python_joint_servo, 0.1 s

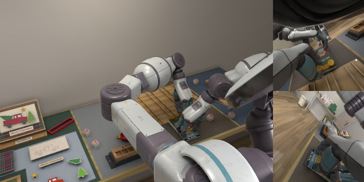R joints 147 51 -118 130 92 -34 -21, 582 -49 32, 24 2 -97, -3 100 1, 41, tips 21 27 153, 34 89 155, 9 89 154. L joints 127 13 -93 75 127 -102 -110, 692 -75 49, -1 1 -100, 100 8 -1, 33, tips 22 -31 153, 34 -84 155, 9 -84 154. Torso joints 275. Base. Camera -238 490 819, 81 -29 -51, -37 -93 -5
right.servo_j([2.563, 0.898, -2.054, 2.265, 1.601, -0.585, -0.361])
right.gripper.move(0.041)
right.move_thumb(0.021, 0.027, 0.153)
right.move_index(0.034, 0.089, 0.155)
right.move_middle(0.009, 0.089, 0.154)
left.servo_j([2.223, 0.229, -1.621, 1.312, 2.210, -1.786, -1.920])
left.gripper.move(0.033)
left.move_thumb(0.022, -0.031, 0.153)
left.move_index(0.034, -0.084, 0.155)
left.move_middle(0.009, -0.084, 0.154)
torso.move(0.275)
base.move(0.000, 0.000, 0.000)

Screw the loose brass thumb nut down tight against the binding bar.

right.servo_j([2.552, 0.892, -2.064, 2.257, 1.590, -0.583, -0.364])
right.move_thumb(0.021, 0.029, 0.153)
right.move_index(0.035, 0.091, 0.156)
left.servo_j([2.216, 0.318, -1.610, 1.385, 2.245, -1.573, -1.617])
left.gripper.move(0.032)
left.move_thumb(0.021, -0.032, 0.153)
left.move_index(0.034, -0.084, 0.154)
torso.move(0.276)
